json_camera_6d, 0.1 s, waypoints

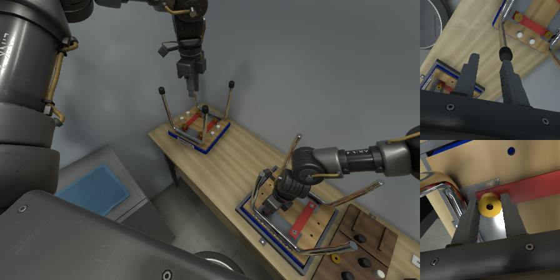R 234 263 663, -9 64 77, 77 -44 45, 29. L -58 -177 601, 1 65 76, 34 -72 61, 29. Base. Camera 753, 0 -65 -76
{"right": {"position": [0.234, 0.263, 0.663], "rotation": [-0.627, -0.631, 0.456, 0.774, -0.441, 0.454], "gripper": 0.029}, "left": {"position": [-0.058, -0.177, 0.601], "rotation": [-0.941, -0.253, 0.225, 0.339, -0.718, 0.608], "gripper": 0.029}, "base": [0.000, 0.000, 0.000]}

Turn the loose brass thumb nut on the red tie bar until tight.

{"right": {"position": [0.234, 0.263, 0.663], "rotation": [-0.638, -0.625, 0.451, 0.765, -0.449, 0.461], "gripper": 0.023}, "left": {"position": [-0.058, -0.178, 0.601], "rotation": [-0.941, -0.258, 0.219, 0.339, -0.723, 0.602], "gripper": 0.029}, "base": [0.000, 0.000, 0.000]}
